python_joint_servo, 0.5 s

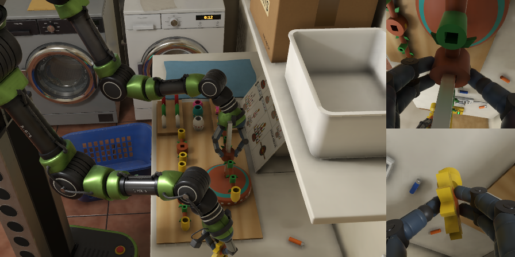R joints 7 19 89 -12 -68 -148, 653 -298 172, 9 13 -99, -82 58 0, 11, tips 0 -15 145, 12 12 146, -12 15 146. L joints -9 17 91 7 -67 -150, 632 63 184, 0 -43 -90, 98 19 -9, 31, tips 0 24 145, 12 -24 146, -12 -24 146. Torso joints 785. Base. Camera 707 -1022 1233, -13 74 -66, 99 17 0
right.servo_j([0.130, 0.330, 1.553, -0.209, -1.193, -2.591])
right.gripper.move(0.011)
right.move_thumb(0.000, -0.015, 0.145)
right.move_index(0.012, 0.012, 0.146)
right.move_middle(-0.012, 0.015, 0.146)
left.servo_j([-0.154, 0.305, 1.588, 0.121, -1.177, -2.624])
left.gripper.move(0.031)
left.move_thumb(0.000, 0.024, 0.145)
left.move_index(0.012, -0.024, 0.146)
left.move_middle(-0.012, -0.024, 0.146)
torso.move(0.785)
base.move(0.000, 0.000, 0.000)

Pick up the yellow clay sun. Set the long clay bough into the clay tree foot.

right.servo_j([0.130, 0.329, 1.555, -0.208, -1.194, -2.592])
right.gripper.move(0.000)
right.move_thumb(0.000, 0.004, 0.137)
right.move_index(0.012, -0.005, 0.139)
right.move_middle(-0.012, -0.006, 0.137)
left.servo_j([-0.154, 0.277, 1.366, 0.136, -0.926, -2.658])
left.gripper.move(0.016)
left.move_thumb(0.000, 0.004, 0.138)
left.move_index(0.012, -0.008, 0.141)
left.move_middle(-0.012, -0.007, 0.141)
